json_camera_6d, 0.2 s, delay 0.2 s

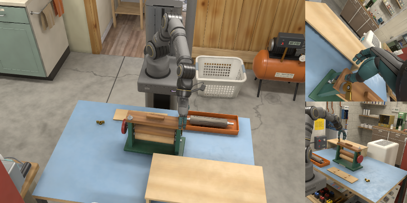R 129 88 1296, 0 73 68, -20 67 -71, 44, tips 14 9 105, 21 66 105, 5 66 106. Base. Camera 2024, 0 -73 -68
{"arm": {"position": [0.129, 0.088, 1.296], "rotation": [0.980, 0.137, -0.146, -0.200, 0.671, -0.714], "gripper": 0.044, "thumb": [0.014, 0.009, 0.105], "index": [0.021, 0.066, 0.105], "middle": [0.005, 0.066, 0.106]}, "base": [0.000, 0.000, 0.000]}

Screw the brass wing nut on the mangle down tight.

{"arm": {"position": [0.096, 0.072, 1.315], "rotation": [0.980, 0.135, -0.147, -0.200, 0.668, -0.717], "gripper": 0.039, "thumb": [0.012, 0.015, 0.104], "index": [0.021, 0.066, 0.105], "middle": [0.005, 0.066, 0.106]}, "base": [0.000, 0.000, 0.000]}
